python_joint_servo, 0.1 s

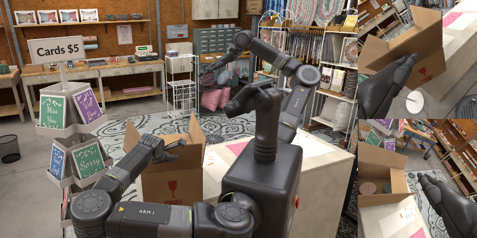R joints 21 130 7 85 130 -81 0, 330 -471 567, 0 0 -100, 100 0 0, 30, tips 55 104 75, 27 145 95, 5 153 102, -17 145 97, -40 123 86. L joints 97 30 -82 115 89 -61 36, 358 -47 286, -18 -10 -98, -56 83 1, 29, tips 56 -104 74, 27 -144 97, 5 -153 102, -17 -145 97, -40 -124 84. Torso joints 323. Camera -143 706 884, 48 -80 -37, -87 -50 -3
right.servo_j([0.358, 2.275, 0.117, 1.481, 2.270, -1.410, 0.008])
right.gripper.move(0.030)
right.move_thumb(0.055, 0.104, 0.075)
right.move_index(0.027, 0.145, 0.095)
right.move_middle(0.005, 0.153, 0.102)
right.move_ring(-0.017, 0.145, 0.097)
right.move_little(-0.040, 0.123, 0.086)
left.servo_j([1.687, 0.515, -1.432, 2.011, 1.545, -1.065, 0.636])
left.gripper.move(0.029)
left.move_thumb(0.056, -0.104, 0.074)
left.move_index(0.027, -0.144, 0.097)
left.move_middle(0.005, -0.153, 0.102)
left.move_ring(-0.017, -0.145, 0.097)
left.move_little(-0.040, -0.124, 0.084)
torso.move(0.323)

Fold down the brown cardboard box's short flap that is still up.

right.servo_j([0.358, 2.276, 0.118, 1.481, 2.271, -1.410, 0.008])
right.move_ring(-0.017, 0.144, 0.098)
left.servo_j([1.664, 0.385, -1.439, 1.806, 1.534, -1.043, 0.531])
left.gripper.move(0.030)
left.move_index(0.027, -0.144, 0.096)
left.move_middle(0.004, -0.153, 0.103)
left.move_ring(-0.017, -0.145, 0.098)
left.move_little(-0.040, -0.124, 0.085)
